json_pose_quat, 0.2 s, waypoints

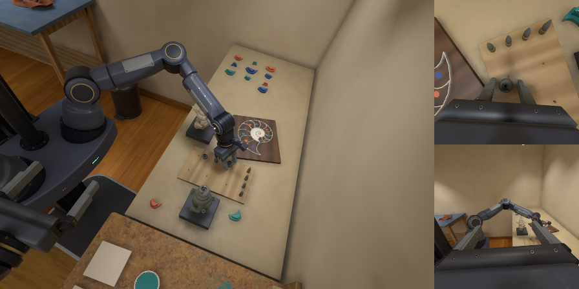R 402 -121 440, -19 98 -7, 98 19 -2, 110. L 625 353 31, 33 -4 -94, -29 -95 -7, 47. Base. Camera 712 -205 875, -17 58 -79, 88 45 14
{"right": {"position": [0.402, -0.121, 0.440], "rotation": [0.530, -0.469, -0.561, -0.429], "gripper": 0.110}, "left": {"position": [0.625, 0.353, 0.031], "rotation": [0.008, -0.974, 0.150, -0.170], "gripper": 0.047}, "base": [0.000, 0.000, 0.000]}

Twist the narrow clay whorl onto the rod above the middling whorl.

{"right": {"position": [0.402, -0.121, 0.441]}, "left": {"rotation": [0.007, -0.973, 0.155, -0.170], "gripper": 0.027}}
